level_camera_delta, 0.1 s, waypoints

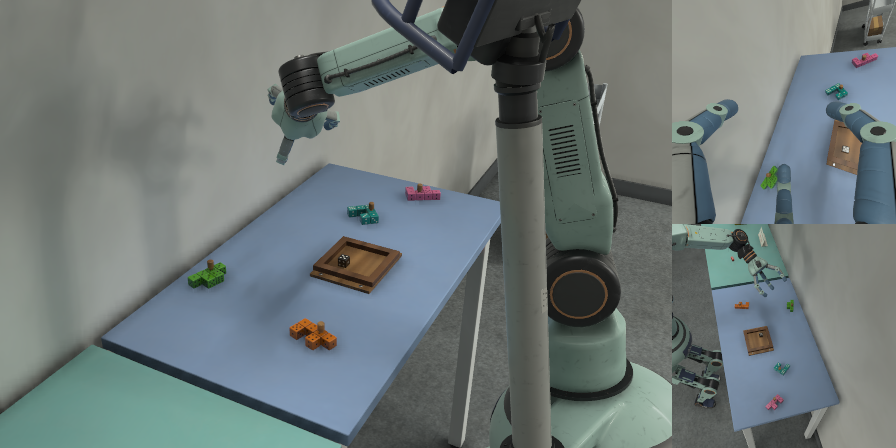R -72 495 1248, -12 58 80, 61 68 -41, 108, tips 0 -65 147, 52 31 147, -52 31 147. Base. Camera 1608, 0 49 87, 100 0 0

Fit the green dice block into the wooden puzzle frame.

R478545490478525535476t500510500i487492500m513492500 B500501500
